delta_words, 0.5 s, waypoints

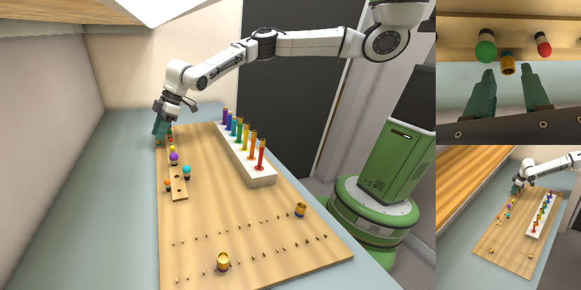R -208 321 613, -40 89 -24, 51 0 -86, 35. Camera 1293, 1 51 86, 100 -1 0

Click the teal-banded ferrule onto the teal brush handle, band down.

R down 18 tipaway 0 close 35
